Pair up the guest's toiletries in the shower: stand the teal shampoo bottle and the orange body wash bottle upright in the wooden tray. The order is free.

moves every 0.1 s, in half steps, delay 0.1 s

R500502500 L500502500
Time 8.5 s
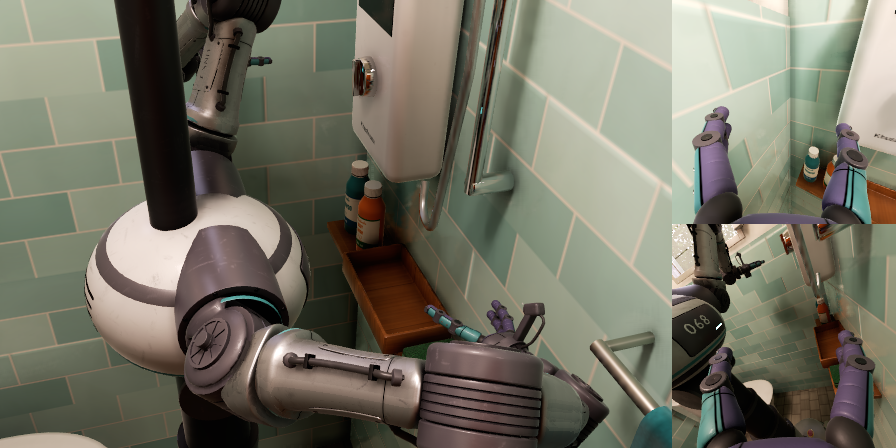C535 R545638401457507590586533539083t500450596i508549597m492549597e532600333 L468609529571507570569512429083t500550596i508451597m492451597e474571477

L504510503t500496500i500504500m500504500
L507524505t500493500i500507500m500507500
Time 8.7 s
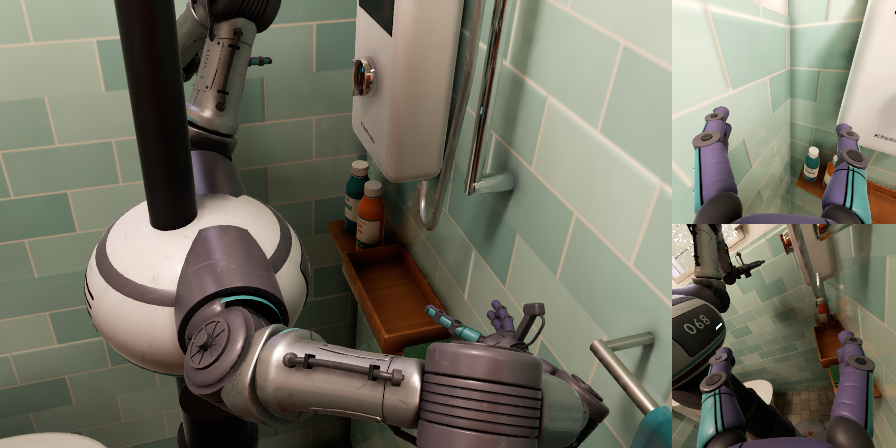C535 R545638400457507590586533539083t500450596i508549597m492549597e532600333 L468609530571507570569512429083t500550596i508451597m492451597e474571477

L517546509498502500500t500491500i500507500m500507500
L528570514496502499500t500490502i500508502m500508502
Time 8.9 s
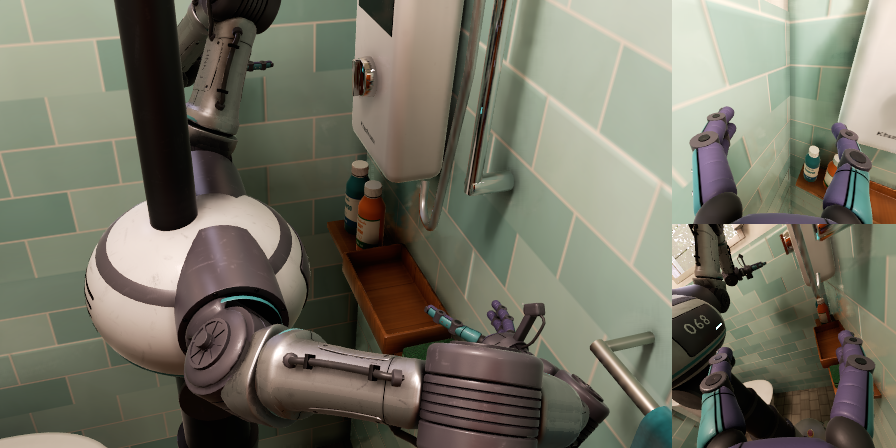C535 R545638400457507590586533539083t500450596i508549597m492549597e532600333 L470612530571507570569512428078t500545596i508456597m492456597e474572478

L536586513494502499500t500501500i500500499m500500499
L541592508494502499500t500500499i500502499m500502499
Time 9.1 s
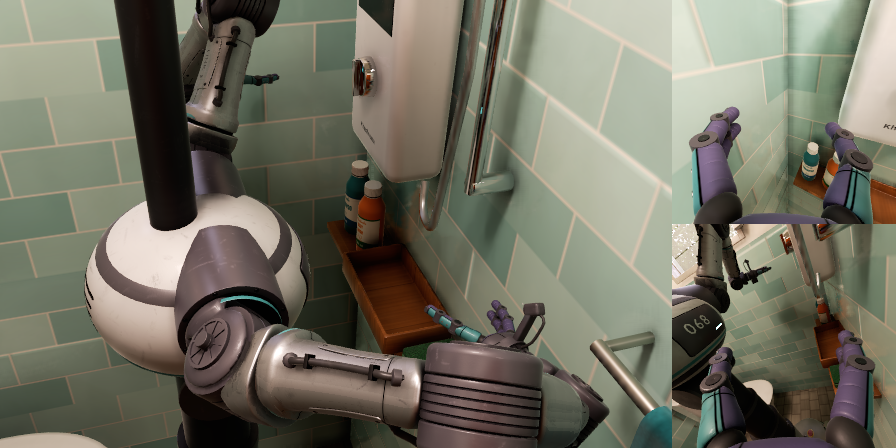C535 R545638401457507590586533539083t500450596i508549597m492549597e532600333 L473620532572508569568511428069t500540597i508459598m492459598e473574483

L544594503496502499500t500500499i500501499m500501499
L545594499496502499500t500494501i500505501m500505501e500552551
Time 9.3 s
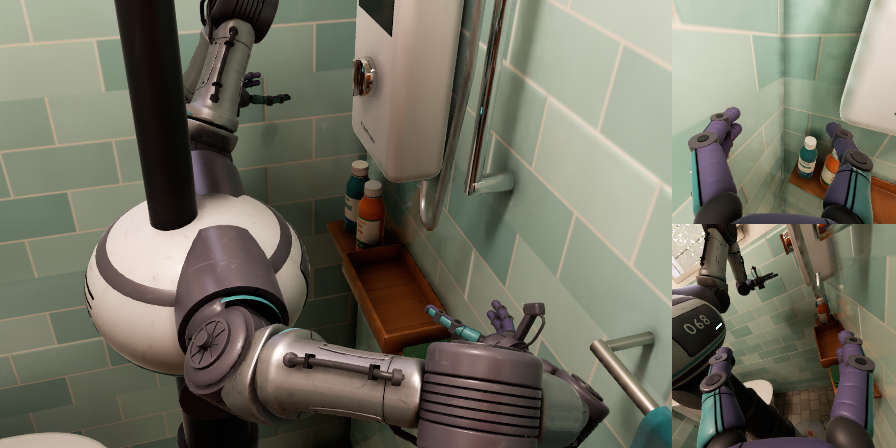C535 R545638401457507590586533539083t500450596i508549597m492549597e532600333 L478630533573509568568509427070t500542596i508460597m492460597e472578489

L544592492494502499500t500477500i500518501m500518501e501556549
L546592484494502499500t500499500i500502500m500502500
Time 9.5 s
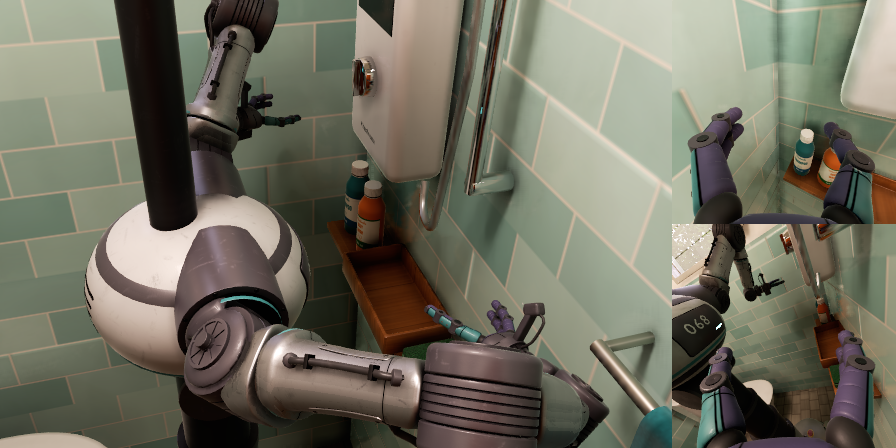C535 R545638401457507590586533539083t500450596i508549597m492549597e532600333 L483640532573510568567507426065t500538597i508462597m492462597e472584495

L549590481496502499500t500491499i500508500m500508500
L549588477496502499500t500511499i500491499m500491499
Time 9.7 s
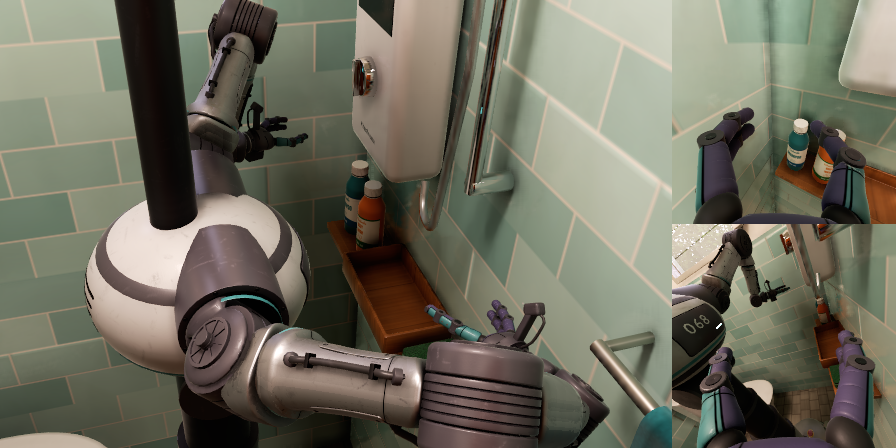C535 R545638401457507590586533539083t500450596i508549597m492549597e533600333 L488650530573511567567506426050t500530597i508469598m492469598e471591500

L550586471494502499500t500508499
L552586465494504499500
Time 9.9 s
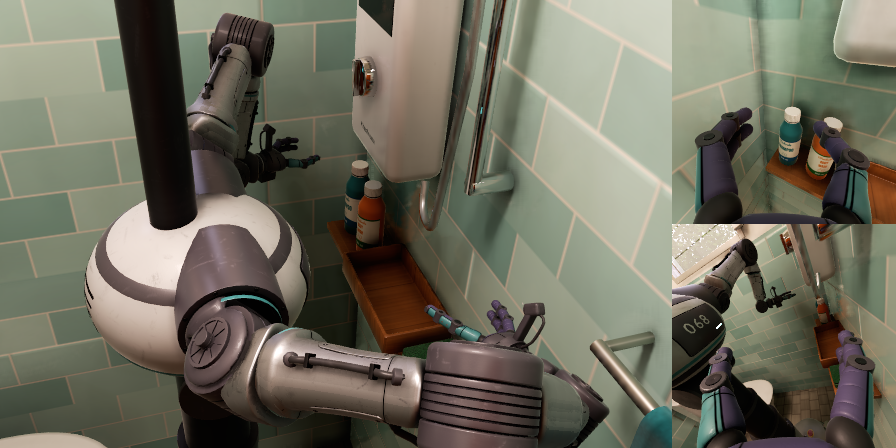C535 R545638401457507590586533539083t500450596i508549597m492549597e533600333 L493660528574512567567504426055t500533597i508467598m492467598e470599505

L552584461496504499500
L551580459496502499500e482590517
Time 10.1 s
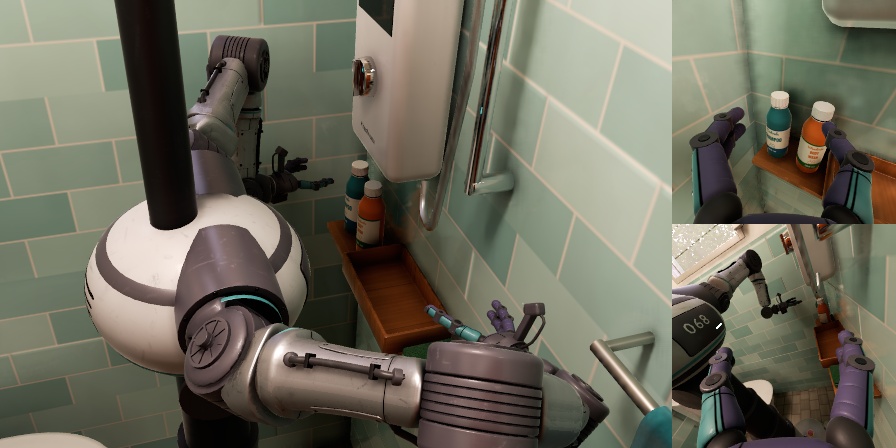C535 R545638401457507590586533539083t500450596i508549597m492549597e533600333 L499669524575513565566503425065t500538597i508462597m492462597e467608508

Re498498500 L546570462496502497500e505580505
L539558467
